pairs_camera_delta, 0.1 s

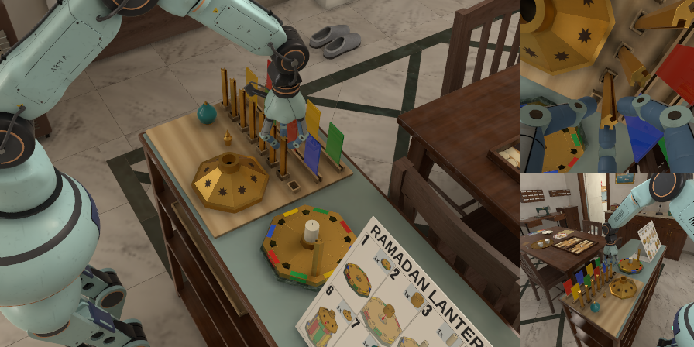R 55 -76 1315, 0 68 73, 87 -37 33, 23, tips 0 -20 146, 17 10 146, -16 9 146. Base. Camera 1052, -1 -67 -74

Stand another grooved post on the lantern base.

position x=+0 y=+1 z=+2 rotation rx=+0.2 ry=+0.1 rz=-0.1 grip=-1 thumb thumb_x=+0 thumb_y=-1 thumb_z=+1 index index_x=+1 index_y=+0 index_z=+1 middle middle_x=-1 middle_y=+1 middle_z=+1 | base forward=+0 left=+0 turn_left=+0.0
